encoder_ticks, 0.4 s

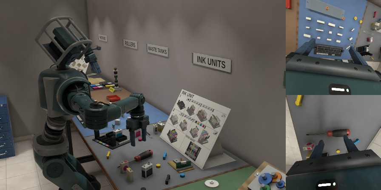R joints 100 93 -104 134 -93 87 -72, 295 -357 98, 0 1 -100, 92 38 1, 64. L joints -1 84 47 121 108 -111 35, 316 387 319, 33 -16 -93, -3 -99 16, 110. Torso joints 371. Base. Camera -214 -1623 703, 38 89 -27, 91 -40 -4
3184,3107,868,3568,993,3038,1231,64,2034,3007,2587,3428,3279,788,2449,110,371,0,0,2048

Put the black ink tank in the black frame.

3229,3248,853,3455,984,3075,968,64,2034,3009,2586,3427,3280,789,2449,110,370,0,0,2048
